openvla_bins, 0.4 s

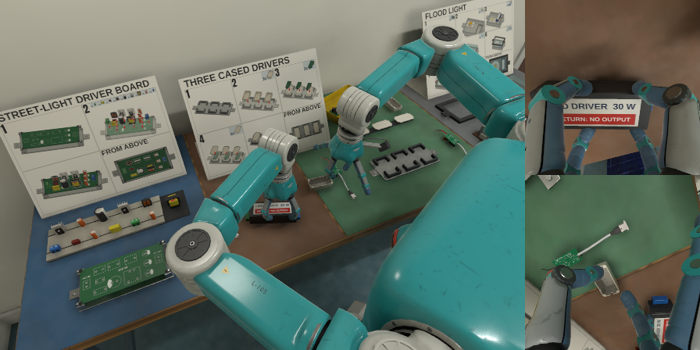R 206 -11 851, 0 64 77, -81 45 -37, 31, tips 0 -22 123, 96 0 109, 0 22 123, -96 0 109. L 47 86 842, 6 69 72, 70 -54 46, 63, tips 0 37 122, 38 0 123, 0 -39 122, -39 0 123. Base. Camera 713, -5 -68 -73

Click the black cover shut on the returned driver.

128 128 128 128 128 128 64 128 128 128 128 128 128 128 128 128 128 128 128 128 128 128 128 128 128 146 128 147 133 153 128 136 128 103 136 103 128 136 128 128 128
